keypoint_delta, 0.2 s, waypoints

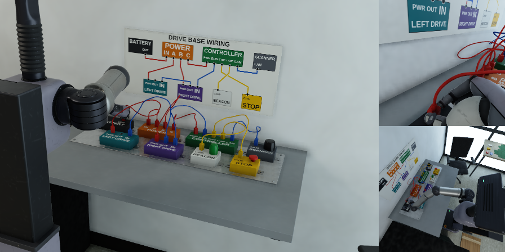R -257 674 1702, -2 73 68, 100 -2 5, 2, tips 17 30 103, 13 50 106, 5 38 53, -8 36 47. Base. Camera 735, 2 38 92, 100 -5 0

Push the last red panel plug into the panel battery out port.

R499505501503502498494502498t501527487i506469483m500500500r500500500 B500500500
